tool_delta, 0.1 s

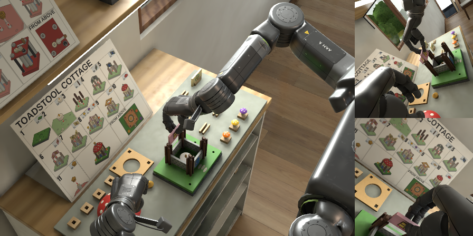R -10 998 816, -5 100 2, -84 -6 53, 2, tips 15 38 124, 24 55 125, 6 55 125, -10 41 58, -22 41 53. L -98 972 572, 4 95 31, -12 31 -94, 21, tips 15 -29 125, 24 -65 126, 7 -65 125, -10 -40 66, -22 -39 60. Base. Camera 2014, 0 76 65, 100 0 0

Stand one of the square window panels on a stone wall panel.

R500500506500500500498t501507498i499496499m499497498r500500500l501500500 L500500500500500500499t500500500i500501500r500499499l501500500 B500500500
